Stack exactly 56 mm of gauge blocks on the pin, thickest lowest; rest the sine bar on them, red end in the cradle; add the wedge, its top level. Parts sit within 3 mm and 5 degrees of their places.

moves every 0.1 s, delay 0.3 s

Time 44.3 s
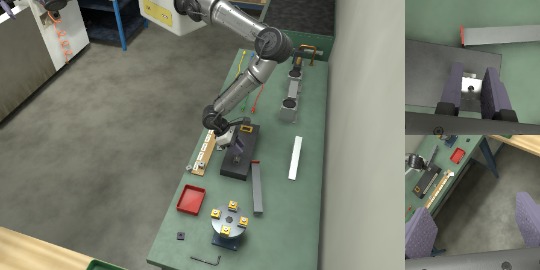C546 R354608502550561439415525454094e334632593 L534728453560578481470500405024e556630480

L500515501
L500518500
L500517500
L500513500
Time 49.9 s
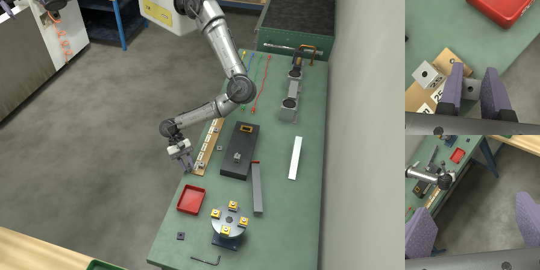C546 R354608502550561439415525454094e334632593 L483749447541567439409529471023e534678484

L534472504501476509500
L540478505500474509500
L543483506500474509500
L544487506499474509500
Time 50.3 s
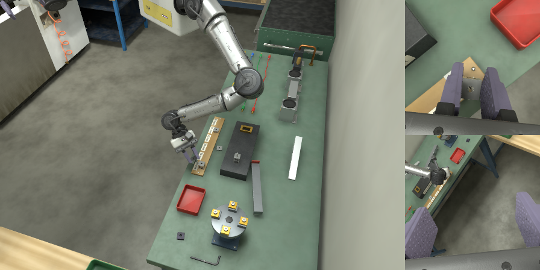C546 R354608502550561439415525454094e334632593 L490736448547572449415523453023e540670482

L544489505498474510500
L544491505498474510500
L543493505497475509500
L539496505497478507500
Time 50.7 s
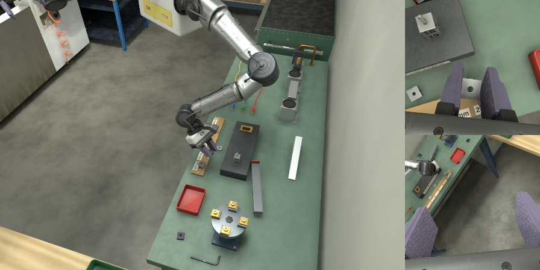C546 R354608502550561439415525454094e334632593 L506730450553577465432513428023e551654481

L534498504497483505500
L525499503498490503500
L515500501
L507501501500499500500
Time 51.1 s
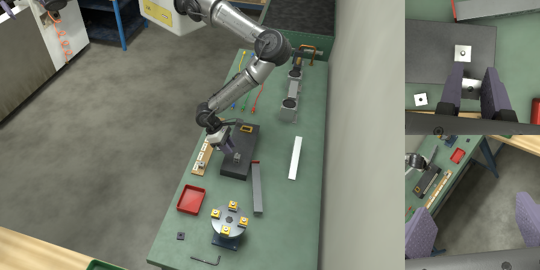C546 R354608502550561439415525454094e334632593 L525727453552583481464502407023e555632480

hold
hold
hold
L501501499
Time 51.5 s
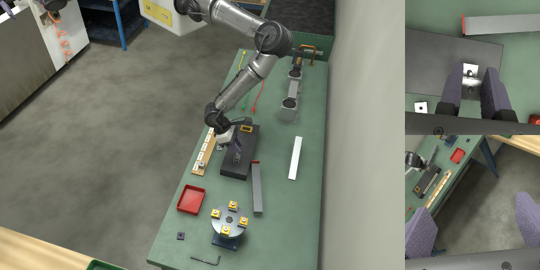C546 R354608502550561439415525454094e334632593 L531727453552584484470500405023e555624479

L504501498
L507502498
L508502497
L506502498
L504502499
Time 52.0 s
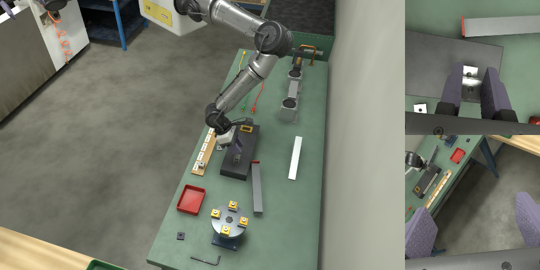C546 R354608502550561439415525454094e334632593 L532727453552584483470500405023e555624479

L502506500
L500510500
L500512500
L500511500
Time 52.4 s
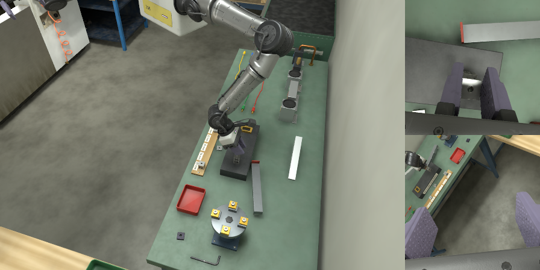C546 R354608502550561439415525454094e334632593 L535729452552584483470500405023e555623479

L500508500
L500504500500500501512
hold
L500501500
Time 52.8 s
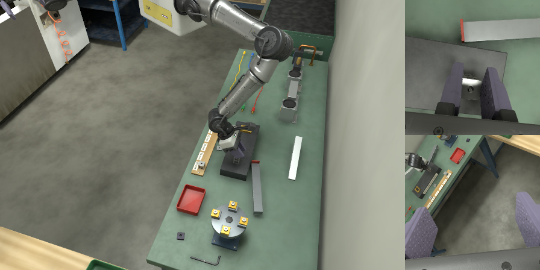C546 R354608502550561439415525454094e334632593 L535733452552584484470500405023e556629480

hold
hold
hold
hold
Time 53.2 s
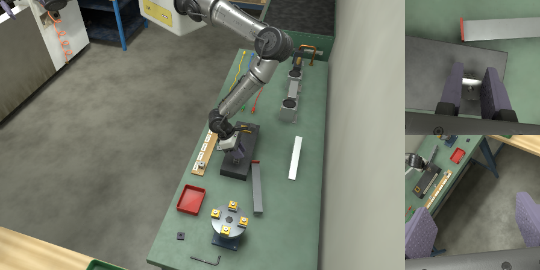C546 R354608502550561439415525454094e334632593 L535734452551584483470500405023e556629480

hold
L500494500
L499489502
L493487511500499499500
L486491522500497498504
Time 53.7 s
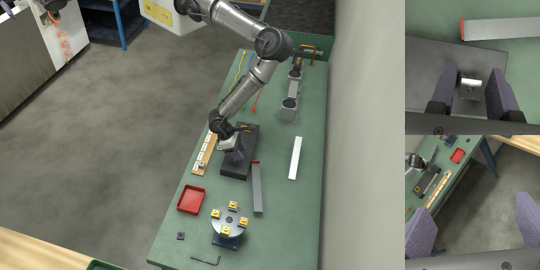C546 R354608502550561439415525454094e334632593 L535734452551584484470500405035e556629480

L480500532499494497500
L478509537499491495500
L477515539499490495500
L477518537499491495500
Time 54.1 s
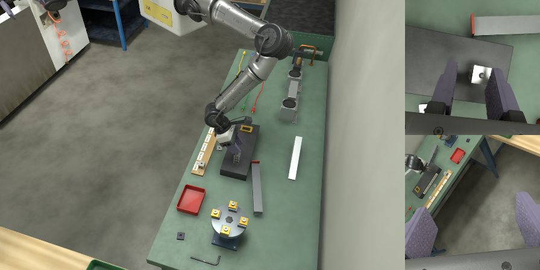C546 R354608502550561439415525454094e334632593 L531729458553583485473500404035e555626479

L481519531499492496500e496545508
L486519524500494497500
L492515514500497498500
L496511507
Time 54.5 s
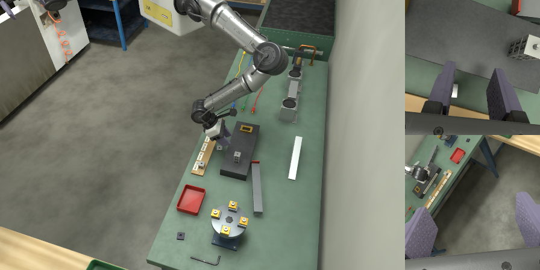C546 R354608502550561439415525454094e334632593 L522736474560579491486500401039e556644482

L499506502
hold
hold
hold
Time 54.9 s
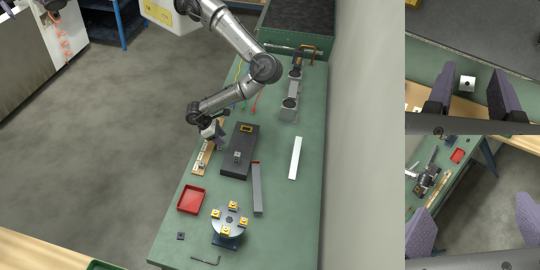C546 R354608502550561439415525454094e334632593 L518741479563578493490500401039e554655484

L500506500
L500514500
L500521501
L500524501
L500519500
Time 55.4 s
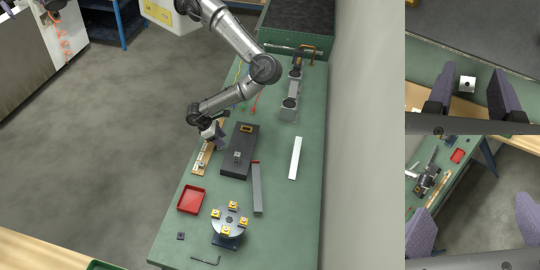C546 R354608502550561439415525454094e334632593 L518743479563578493490500401039e554656485

L500512500
L500505499
L500502500500499500500
hold
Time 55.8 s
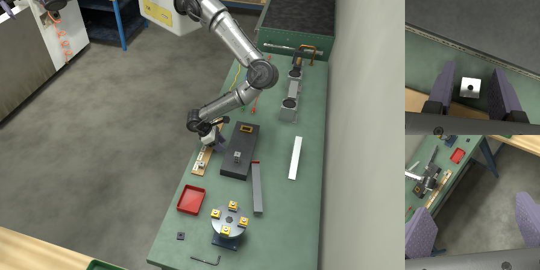C546 R354608502550561439415525454094e334632593 L518752479563578494490500401039e553663487

L500500500500500500472
hold
hold
hold
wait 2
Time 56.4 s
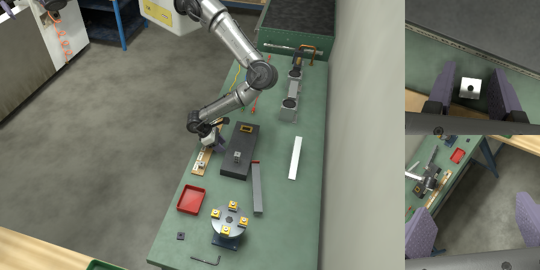C546 R354608502550561439415525454094e334632593 L518753479563578494490500400039e552665488

hold
hold
hold
hold
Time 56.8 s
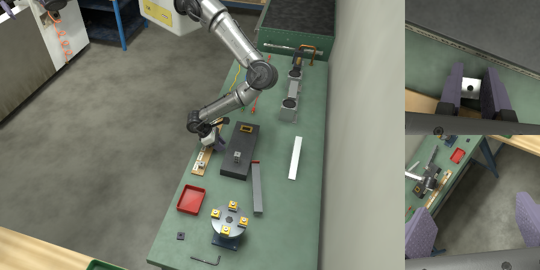C546 R354608502550561439415525454094e334632593 L518753479563578494490500400023e552665488

L500494500
L500487499
L502474496500502500500
L504464491500504500500
L509460482500506500500
L513462472500508500500
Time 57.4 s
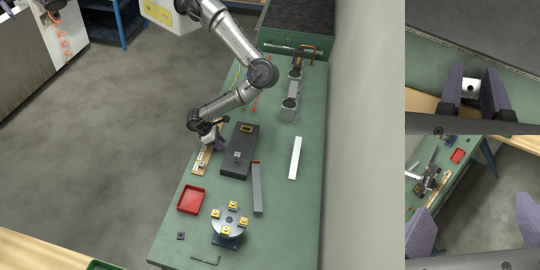C546 R354608502550561439415525454094e334632593 L518750479563578494490500400023e553663487

L517469465501509500500
L519476461500509500500
L518485463500507499500
L515491468500506500500
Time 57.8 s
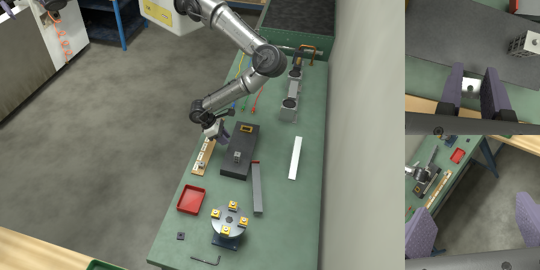C546 R354608502550561439415525454094e334632593 L523733470561578487480500402023e555646482

L510497477
L507499486
L503501494
hold
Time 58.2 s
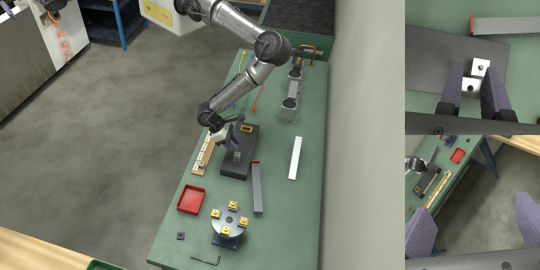C546 R354608502550561439415525454094e334632593 L530727456560578482470500405023e556632480

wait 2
L502501500
L504501499500501500500
L507502498
L508502497
